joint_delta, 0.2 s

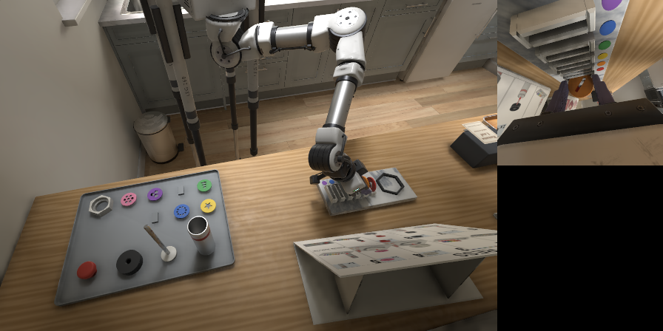R joints -50 107 115 104 115 91 49, 774 181 938, 19 68 -71, -96 27 0, 45. Torso joints 685. Base. Camera 979 -298 1533, -56 27 -78, 45 89 -1

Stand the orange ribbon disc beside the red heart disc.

R501498502500503499498515
